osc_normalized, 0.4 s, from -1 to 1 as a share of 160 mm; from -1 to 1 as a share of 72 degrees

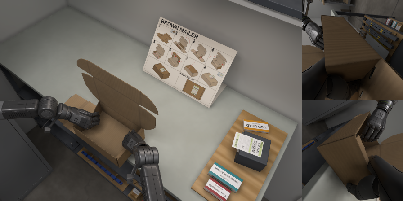R 530 -35 879, 50 9 -86, -10 99 4, 11, tips 16 43 123, 21 69 125, 4 68 125, -12 67 121, -27 70 109. L 505 201 873, 71 3 -70, -1 100 3, 0, tips 16 -40 123, 21 -53 126, 4 -50 124, -12 -46 121, -28 -49 109. Base. Camera 184 -390 1832, 48 38 -79, 64 -77 1

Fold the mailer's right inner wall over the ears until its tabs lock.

[0.001, 0.002, -0.004, 0.000, 0.000, 0.000, 1.00, 0.000, 0.000, 0.000, 0.000, 0.000, 0.000, 0.000, 0.000, 0.000, -0.001, 0.010, 0.005, 0.000, 0.000, 0.000, 0.000, 0.002, 0.010, 0.000, 0.000, 0.000, 0.99, 0.000, 0.000, 0.000, 0.000, 0.000, 0.000, 0.000, 0.000, 0.000, 0.000, 0.000, 0.000, 0.000, 0.000, 0.000, 0.000, 0.000, 0.000]
